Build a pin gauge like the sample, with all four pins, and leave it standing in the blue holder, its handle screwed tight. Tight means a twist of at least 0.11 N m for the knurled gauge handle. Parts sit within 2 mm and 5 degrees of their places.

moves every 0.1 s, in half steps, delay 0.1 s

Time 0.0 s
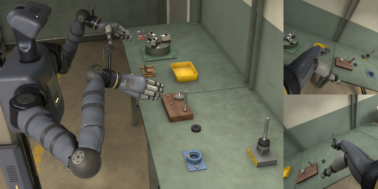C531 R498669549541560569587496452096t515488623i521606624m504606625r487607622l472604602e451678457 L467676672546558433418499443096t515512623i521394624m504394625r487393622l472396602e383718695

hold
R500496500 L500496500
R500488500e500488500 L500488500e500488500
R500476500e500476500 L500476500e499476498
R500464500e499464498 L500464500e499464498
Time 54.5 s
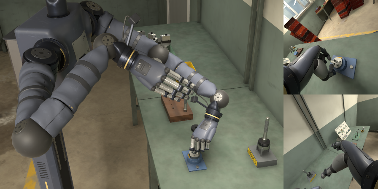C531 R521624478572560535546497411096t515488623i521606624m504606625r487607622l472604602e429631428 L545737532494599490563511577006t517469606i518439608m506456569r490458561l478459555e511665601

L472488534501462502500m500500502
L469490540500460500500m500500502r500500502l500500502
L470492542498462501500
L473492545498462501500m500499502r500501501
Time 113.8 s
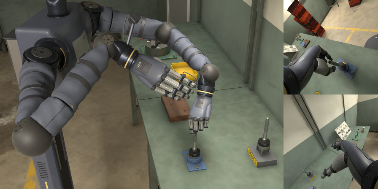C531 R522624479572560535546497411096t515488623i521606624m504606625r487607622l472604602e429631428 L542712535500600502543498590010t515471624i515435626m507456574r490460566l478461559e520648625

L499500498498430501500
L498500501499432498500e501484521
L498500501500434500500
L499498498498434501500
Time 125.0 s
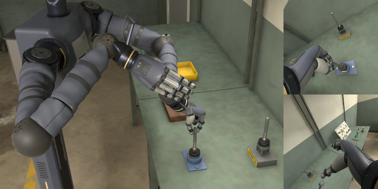C531 R521624478572560535546497411096t515488623i521606624m504606625r487607622l472604602e429631428 L541713534500600500412500453002t515466625i516441625m506457574r490460566l478461560e515656602

L500500500m500500497r500500497l501500497
Li502510497m500500497r500500497l501500497
Lm500500497r500500497
Lm500500497r500500497l500500498
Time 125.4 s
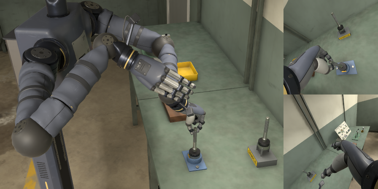C531 R521624478572560535546497411096t515488623i521606624m504606625r487607622l472604602e429631428 L541713534500600500412500453000t515464624i516441625m506456570r490460562l479461556e515656602

Lm500500497r500500497l500500498
L500500500500520500500
L500500500500550500500m500500497r500499498l500499498
L501500502500578500500e519476568
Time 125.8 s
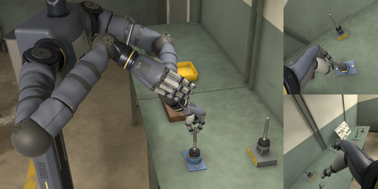C531 R521624478572560535546497411096t515488623i521606624m504606625r487607622l472604602e429631428 L541713534500600501407500462000t515464624i516441625m506456567r490460559l479460553e516655604

L501500502498596501500m500500497r500499498l500499498
L499500503498606501500e514464592
L498500501498608501500
L500500500500608500500m500499499r499498499l500499499
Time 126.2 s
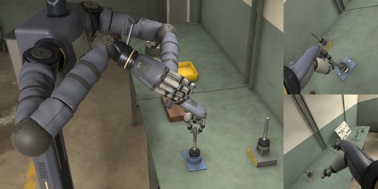C531 R521624479572560535546497411096t515488623i521606624m504606625r487607622l472604602e429631428 L541713534500600501405500532000t515464624i516441625m506456563r490459557l478459551e519650620

L499500498498606501500e506450552
L498502501499594503500e510438527
L500500500498574501500
L500500500498560501500
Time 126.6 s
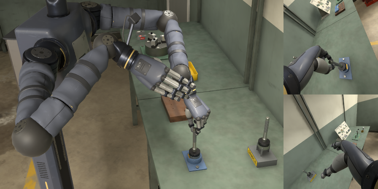C531 R521624479572560535546497411096t515488623i521606624m504606625r487607622l472604602e429631428 L541713535500600501451499587001t515464624i516441625m506455563r490457556l478458551e521639631

L500500500498556501500
L501500502500556500500
L502500499500556500500
L499500498500558500500e491556494
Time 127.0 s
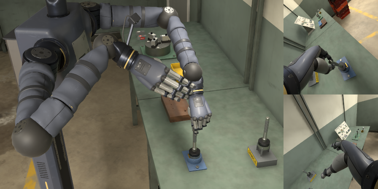C531 R521624478572560535546497411096t515488623i521606624m504606625r487607622l472604602e429631428 L541713535500600501490499599001t515464624i516441625m506455563r490457556l478458551e522635630

L497500499500560500500e487570487
L498500501500572500500e487572463
L500500500501588502500
L500500500501600502500
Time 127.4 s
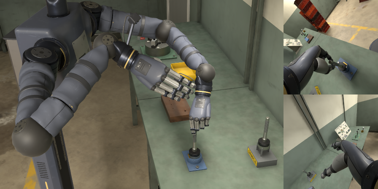C531 R521624479572560535546497411096t515488623i521606624m504606625r487607622l472604602e429631428 L541713534500600500539500592001t515464624i516441625m506455563r490457556l478458551e520648626

L499500498500606500500
L497500499500600500500
L498500501500588500500
L499498503502560499500
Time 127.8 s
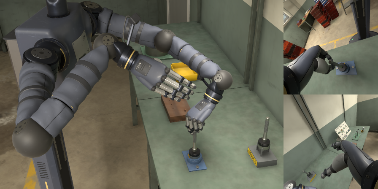C531 R522624478572560535546497411096t515488623i521606624m504606625r487607622l472604602e429631428 L541713534500600499587501550001t515464624i516441625m506455563r490457556l478458551e518650604

L499498503502526499500
hold
hold
hold
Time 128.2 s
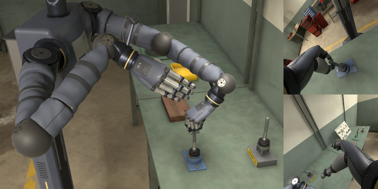C531 R521624478572560535546497411096t515488623i521606624m504606625r487607622l472604602e429631428 L541713534499600499597501525001t515464624i516441625m506455563r490457556l478458551e515648593

Lt501490497i501510497
Lt501495499i501505499
L500500500t500501500i501500500
Lt500501500i500498500
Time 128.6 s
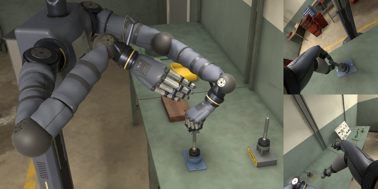C531 R521624478572560535546497411096t515488623i521606624m504606625r487607622l472604602e429631428 L541713534499600500597501525002t516465624i516440626m506455563r490457556l478458551e516648593

Lt499502500i499497500
Lt500503500i499496500
L500500500i500498500
Lt500503500m500500501
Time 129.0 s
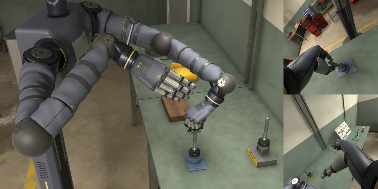C531 R521624479572560535546497411096t515488623i521606624m504606625r487607622l472604602e429631428 L541713534500600500597500525007t515468625i516437625m506455563r490457556l478458551e516648593

Lt500503500i500499500m500500502r500501502l500501501
Li499499500m500501507r500502506l501502505
Lm500501504r500501505l500501504
Lm500501507l501501506
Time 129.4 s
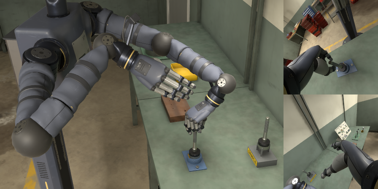C531 R521624478572560535546497411096t515488623i521606624m504606625r487607622l472604602e429631428 L541713534500600500597500525010t515471625i516435626m506456567r490459560l478460554e515648592

Lm500500505r500502503
L500500500502482499500m500500505r500502504l501501503
L500500500502452499500l500500502e517504569
L501500502500422500500
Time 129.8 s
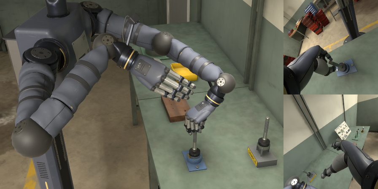C531 R521624478572560535546497411096t515488623i521606624m504606625r487607622l472604602e429631428 L541713534500600501594500535010t515471625i515435626m506457573r490461564l479461559e516648594

L500500504497402499500r500499501
L500500504497396499500r500499501e506508625
L498498501497398499500
L497498499498404501500
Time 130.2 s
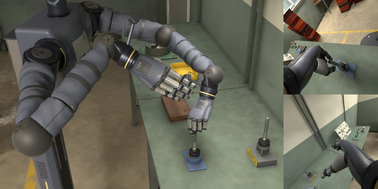C531 R522624479572560535546497411096t515488623i521606624m504606625r487607622l472604602e429631428 L542713535500600501549499587010t515471625i515435626m506457574r490460566l478461560e519650618

L496500498498416501500
L499500498499426498500
L500500500499430498500
L500498500498432501500
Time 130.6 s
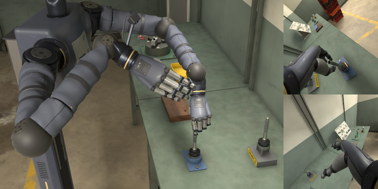C531 R521624478572560535546497411096t515488623i521606624m504606625r487607622l472604602e429631428 L541713534500600501491499600010t515471625i515435626m506457574r490460566l478461560e519647632

L497500499498432501500
L498500501500428500500
L500500500500418500500
L501498497500406500500
